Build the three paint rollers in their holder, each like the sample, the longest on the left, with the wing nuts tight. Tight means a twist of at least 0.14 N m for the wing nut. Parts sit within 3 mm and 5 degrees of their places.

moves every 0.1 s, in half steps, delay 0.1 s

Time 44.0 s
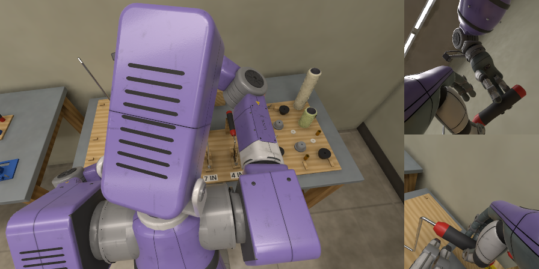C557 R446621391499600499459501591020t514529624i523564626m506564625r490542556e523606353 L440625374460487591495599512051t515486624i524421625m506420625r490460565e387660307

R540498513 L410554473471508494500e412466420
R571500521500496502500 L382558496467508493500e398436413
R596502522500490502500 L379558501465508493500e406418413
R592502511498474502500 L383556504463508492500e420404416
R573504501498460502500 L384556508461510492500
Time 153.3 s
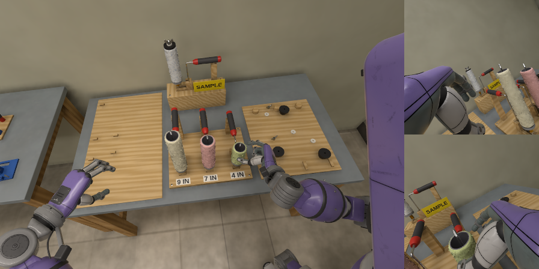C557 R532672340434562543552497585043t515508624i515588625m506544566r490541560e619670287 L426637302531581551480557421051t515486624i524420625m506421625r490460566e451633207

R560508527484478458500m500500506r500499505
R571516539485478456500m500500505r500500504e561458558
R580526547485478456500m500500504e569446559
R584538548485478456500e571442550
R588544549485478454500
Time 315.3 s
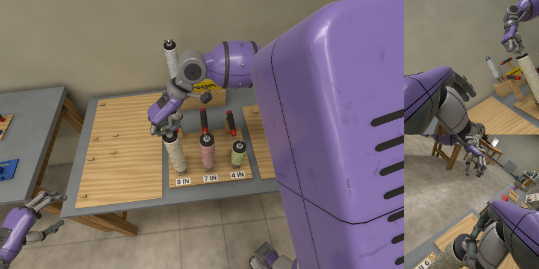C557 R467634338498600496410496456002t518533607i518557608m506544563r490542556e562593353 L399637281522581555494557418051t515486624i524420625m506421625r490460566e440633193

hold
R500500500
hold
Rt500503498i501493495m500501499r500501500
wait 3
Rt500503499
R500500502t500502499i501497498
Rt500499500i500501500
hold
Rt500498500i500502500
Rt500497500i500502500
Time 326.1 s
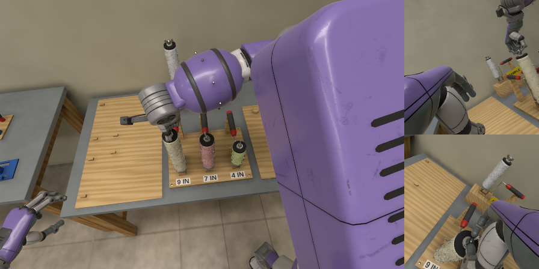C557 R468634337500598483498517598007t517531607i518562608m506543574r490541565e543572341 L399637281522581555494557418051t515486624i524420625m506421625r490460566e440633193

R500498498500558500500
R498496500500466498500e517492508
R499492504500404498500i500499500
R502488502498384500500e566492536
R500488500498384500500t500499500e568502537
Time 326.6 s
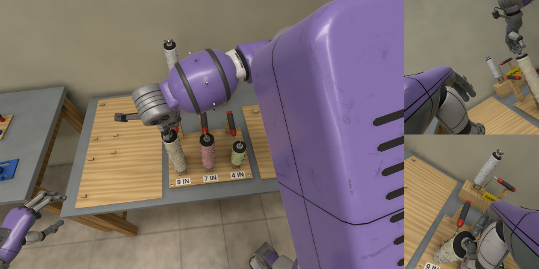C557 R468633337504598483481517597006t517533606i518563608m506543574r490541565e544571341 L400637281522581555494557418051t515486624i524420625m506421625r490460566e440633193

R498486502498384500500e564516536
R496486501498382500500e559524533
R498490502498384500500e544528525
R498494502500412502500
R498498500500460502500
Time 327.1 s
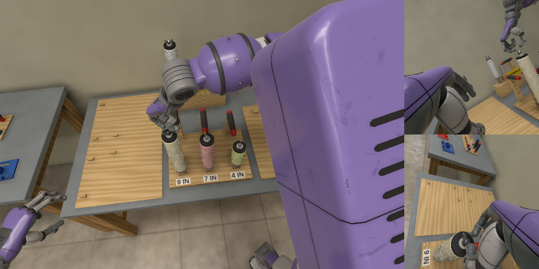C557 R468630338517598494409518536006t517532606i518563608m506543574r490541565e556576348 L400638281522581555494557418051t515486624i524420625m506421625r490460566e440634193

hold
hold
R500502500498494500500
R500502500498456500500
R500500500498416500500
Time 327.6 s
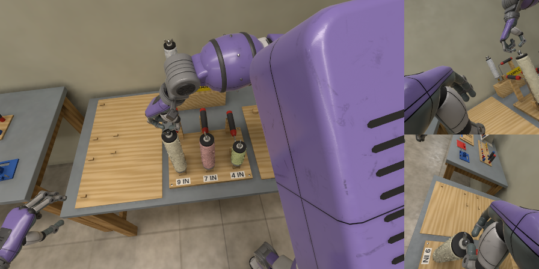C557 R468629338517598497403518519006t517532606i518563608m506543574r490541565e557578349 L399637281522581555494557418051t515486624i524420625m506421625r490460566e440633193

R500500502498396500500
R498500502500388500500e472536496
R496502497500386500500
R496500497500386500500
R498508498500384500500
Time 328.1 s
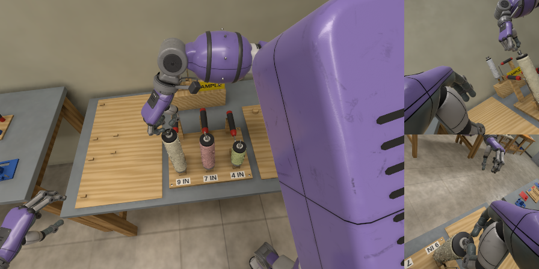C557 R467630338512599512433517428007t517532606i518563608m506543574r490541565e547588347 L399638281522581555495557418051t515486624i524420625m506421625r490460566e440633193

R498506498502384500500e423508459
R501516496502384500500
R501522496502388500500
R500518498502460498500
R500512502502552498500e535502526
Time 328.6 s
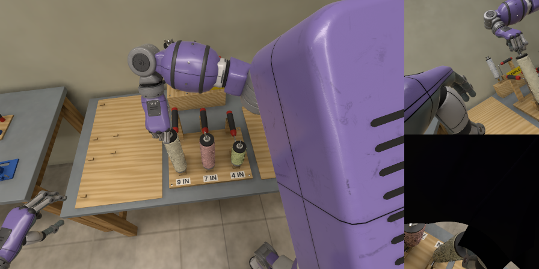C557 R466634337498599516510516402007t517532606i518563608m506543574r490541565e531591338 L399637281522581555495557418051t515486624i524420625m506421625r490460566e440633193

R503506507502604498500e569498549
R503502507500614500500
R499500504500616500500e582490540
R499500504500618502500
R501500504500614502500t501500501
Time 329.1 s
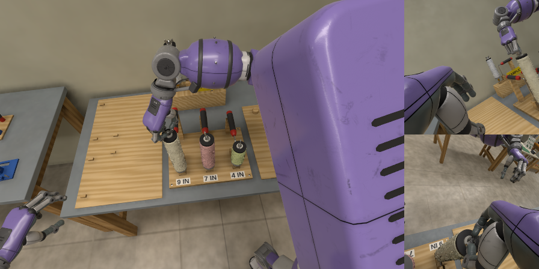C557 R467634338514598512429518432007t517531606i518563608m506543574r490541565e547590347 L399637281522581555494557418051t515486624i524420625m506421625r490460566e440633193

R503498505500612502500e550464513
R504500503500610502500
R504500503500612502500
R502500500500612500500e494454489
R502500500500614500500
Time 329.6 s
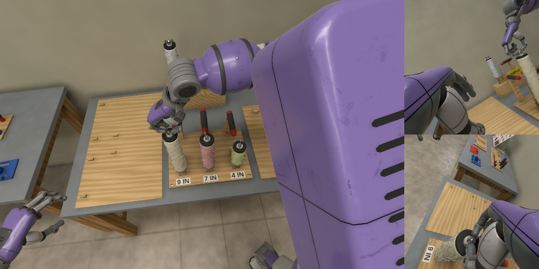C557 R468634338517598495405518526007t518531607i518562608m506543574r490541565e557582350 L399637281522581555494557418051t515486624i524420625m506421625r490460566e440633193

R502500500500618500500
R502500500500618500500t500501499e449466469
R500500498500616500500
R500500498502616500500t500502499
R500500498500616498500e435494460
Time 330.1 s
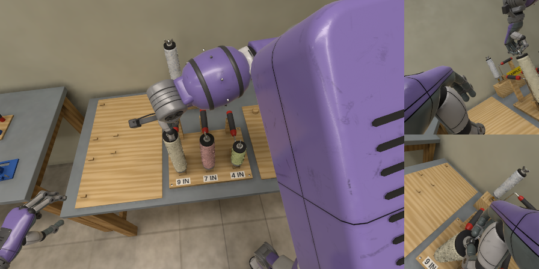C557 R468634337503598482478518596008t517531607i518563608m506543574r490541565e547572343 L399637281522581555494557418051t515486624i524420625m506421625r490460566e440633193

R501500496500616498500i500499501
R498498498500556498500t501502499
R498496500500464500500i500499500
R502490502500404500500t501502499e553492531
R502488502500384500500i500500499e568492537
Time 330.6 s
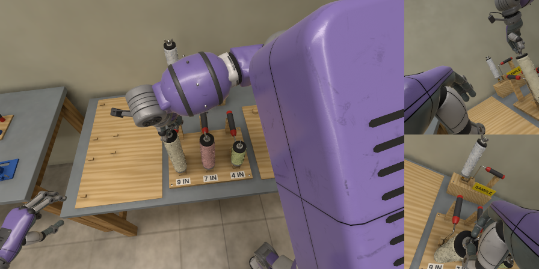C557 R468634337498598483514518597006t518532606i518562608m506543574r490541565e537572338 L399637281522581555495557418051t515486624i524420625m506421625r490460566e440633193

R498488502498382500500t500499500e570502537
R496486501498384500500e562512533
R498488502498382500500e557526532
R498490500498382502500e547534528
R498494500498388502500e530536521
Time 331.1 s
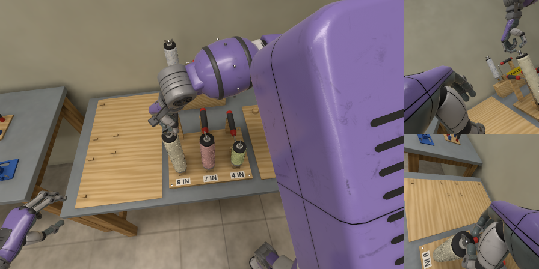C557 R468630338516598491415518548006t518532606i518562608m506543574r490541565e556576348 L399638281522581555494557418051t515486624i524420625m506421625r490460566e440633193

R496496501500388502500
R496500501500388502500
R496502499498390500500
R498502498498388500500
R496500497500388500500e442526482
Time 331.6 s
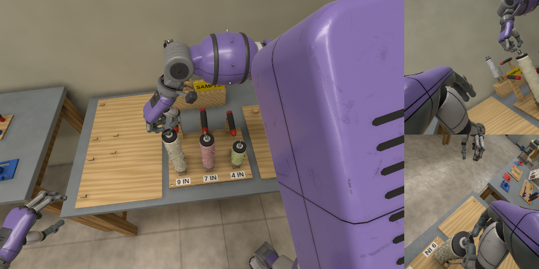C557 R468630339516598506410518460006t518531606i518562608m506543574r490541565e555585350 L399637281522581555494557418051t515486624i524420625m506421625r490460566e440633193

R496502497502386500500
R499506496500382500500
R501514496500382500500e418506454
R501520496502384500500e421500449
R500520498502428498500
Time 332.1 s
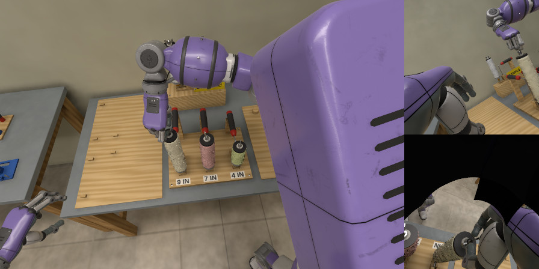C557 R467632338501599516492516402006t518531606i518562608m506543574r490541565e537590342 L399637281521581555494557418051t515486624i524420625m506421625r490460566e440633193

R500516500503516496500
R499510504502566498500
R501502504500548500500
hold
R498500498
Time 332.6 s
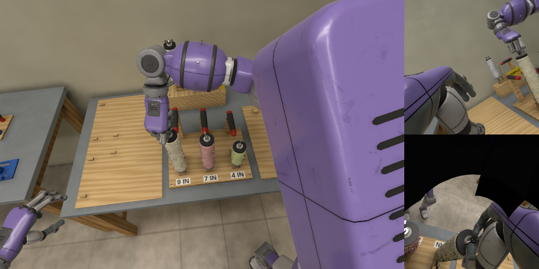C557 R467634338503599516482517403006t518531606i518562608m506543574r490541565e536592342 L400637281521581555494557418051t515486624i524420625m506421625r490460566e440633193

hold
hold
hold
R502500502502548500500e538492522
R501500504502596500500
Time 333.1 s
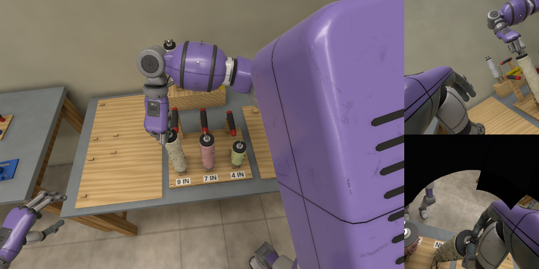C557 R467635338506598517470518406007t518531606i518562608m506543574r490541565e539592343 L399637281522581555495557418051t515486624i524420625m506421625r490460566e440633193

R503498507500616502500
R503498507500618502500e573478530
R501500504500614502500
R502500502500614502500
R504500503499612504500e532456503
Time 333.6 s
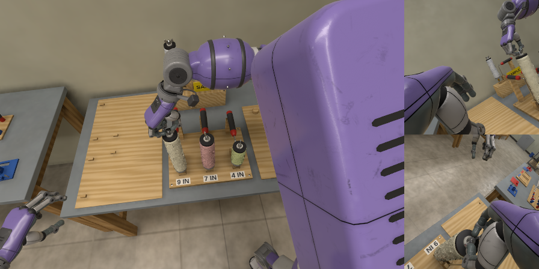C557 R468634338518598504404518480007t517531606i518563608m506543574r490541565e556586350 L399637281522581555494557418051t515486624i524420625m506421625r490460566e440633193

R504500503499610504500
R504500501500612502500t500501500
R502500500500616500500t500501501e471464484
R500500500500616502500e456466475
R500500498500620502500
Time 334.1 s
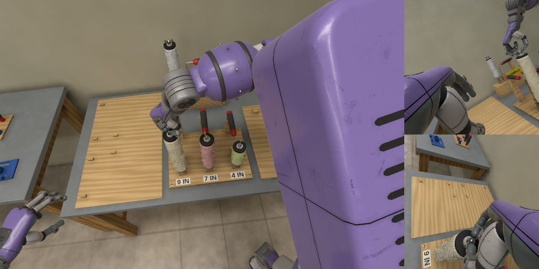C557 R469634338513598489427518566007t517531607i518562608m506543574r490541565e555577348 L399637281522581555494557418051t515486624i524420625m506421625r490460566e440633193

R502500498500618500500e440478465
R500498498500614500500t501501499
R500500498500616500500
R499500496500610500500e435504460
R498498498500538500500t502502499
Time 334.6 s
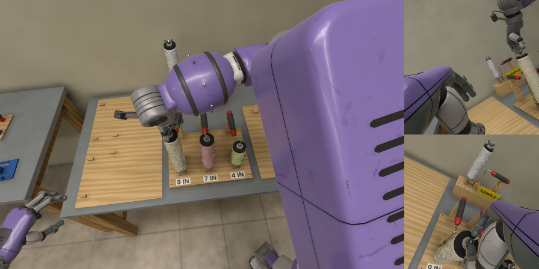C557 R468634337494599484532517593008t517530607i518562608m506543574r490541565e536573337 L399637281521581555494557418051t515486624i524420625m506421625r490460566e440633193

R500494500498450500500
R502490502498398498500t501502499e559490533
R500486502500384500500e564492534
R498486502500382500500t499500500e570506537
R498488502500386500500t499499500e562516533
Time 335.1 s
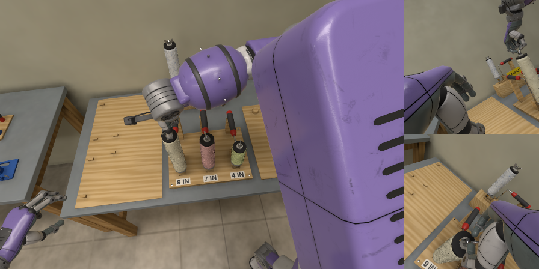C557 R468632338506599484466517593006t518532606i518562608m506543574r490541565e545572342 L400637281522581555494557418051t515486624i524420625m506421625r490460566e440633193

R498490502500384500500e555524530
R498490500498384500500e542532525
R496494501498384500500e526540520
R496498501498386500500
R496500499498388500500
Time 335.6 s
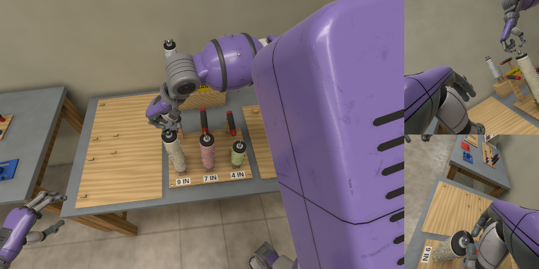C557 R468630339518598498403518516006t518532606i518562608m506543574r490541565e557578349 L400638281522581555495557418051t515486624i524420625m506421625r490460566e440633193

R496500499500388500500
R496500497500388500500e459532489
R498500498500388500500
R498504498500384500500
R498510498500384498500e418510460
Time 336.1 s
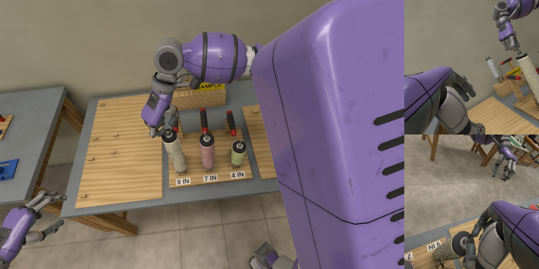C557 R467630339509599515446517418006t518532606i518562608m506543574r490541565e545589346 L399637281521581555494557418051t515486624i524420625m506421625r490460566e440633193

R499514496500382498500e416502450
R499520496502386498500e422502445
R500520498502444500500
R500516502502536498500
R503508507502596498500
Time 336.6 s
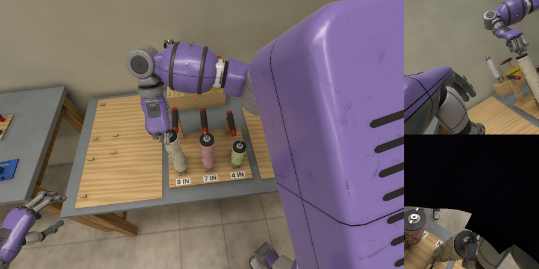C557 R466634338500598517498517402006t518532606i518562608m506543574r490541565e533591340 L399638281522581555495557418051t515486624i524420625m506421625r490460566e440633193

R503502505500614500500e582498550
R502500502500618502500
R499500504500620502500
R501500504500614502500e563476523
R501500504500612502500
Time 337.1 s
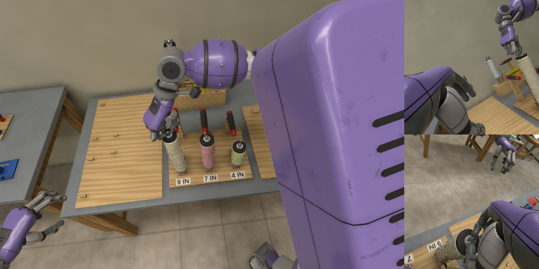C557 R468635338516598509414519453007t517531606i518563608m506543574r490541565e553589350 L399637281522581555494557418051t515486624i524420625m506421625r490460566e440633193

R503500505499612504500e538456506
R503500505499614504500
R504500503500612502500
R502500500500614500500
R500500500500616500500e466466479
